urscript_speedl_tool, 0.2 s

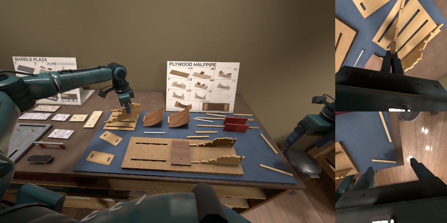R 477 371 247, 1 100 -1, 100 -1 -5, 96. L -205 416 481, 0 100 1, -38 -1 93, 5. Base. Head 15 41. Camera 1383, 0 66 75, 100 0 0

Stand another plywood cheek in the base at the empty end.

speedl(in_tool([0.000, 0.000, 0.000, 0.00, 0.00, 0.00]), a=5) # right
rq_move(32) # right
speedl(in_tool([0.006, -0.103, -0.005, 0.01, -0.02, -1.10]), a=5) # left
rq_move(254) # left
set_base([0.000, 0.000, 0.00])
set_head([0.00, 0.00])
